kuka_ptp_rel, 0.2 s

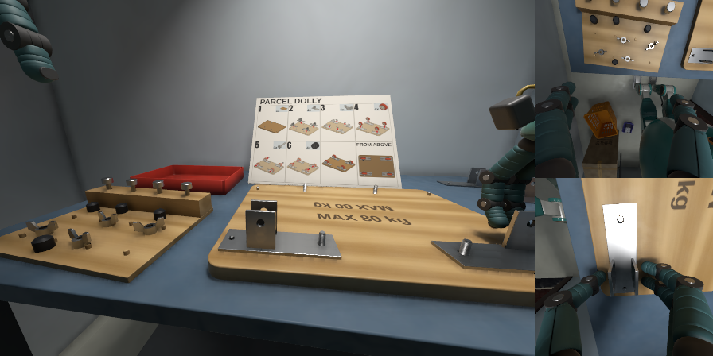R joints 105 91 -80 132 95 -77 63, 392 -257 53, 2 2 -100, 100 2 2, 49, tips 0 -34 146, 12 32 146, -12 33 147. L joints 108 104 -52 133 -58 99 -30, 328 292 209, 0 0 -100, 0 -100 0, 126, tips 0 75 145, 12 -74 147, -12 -74 147. Torso joints 398. Base. Camera 190 12 154, 96 12 -25, 13 -99 0

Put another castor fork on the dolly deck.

R: PTP_REL {A1 1.56, A2 0.66, A3 1.39, A4 -0.12, A5 2.44, A6 -1.86, A7 -0.50}
R: GRIP(48.8)
